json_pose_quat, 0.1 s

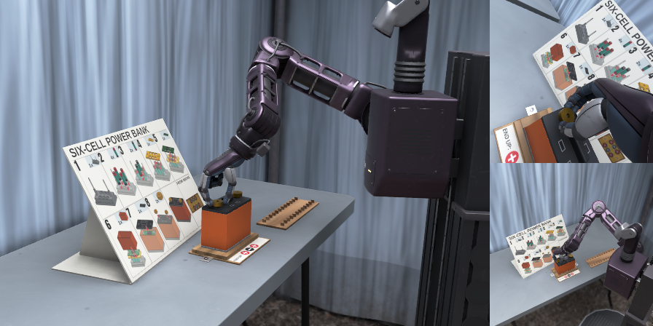R 457 41 126, -1 0 -100, 99 15 -1, 20, tips 13 24 104, 20 57 105, 6 57 105, -8 34 52, -17 33 47. Base. Camera 356 1251 505, 4 -97 -23, -100 -4 3
{"arm": {"position": [0.457, 0.041, 0.126], "rotation": [0.004, -0.652, -0.758, 0.002], "gripper": 0.020, "thumb": [0.013, 0.024, 0.104], "index": [0.020, 0.057, 0.105], "middle": [0.006, 0.057, 0.105], "ring": [-0.008, 0.034, 0.052], "little": [-0.017, 0.033, 0.047]}, "base": [0.000, 0.000, 0.000]}

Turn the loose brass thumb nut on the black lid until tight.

{"arm": {"position": [0.458, 0.042, 0.126], "rotation": [0.000, -0.831, -0.556, 0.004], "gripper": 0.004, "thumb": [0.013, 0.035, 0.101], "index": [0.019, 0.054, 0.104], "middle": [0.005, 0.050, 0.103], "ring": [-0.008, 0.034, 0.050], "little": [-0.017, 0.033, 0.046]}}
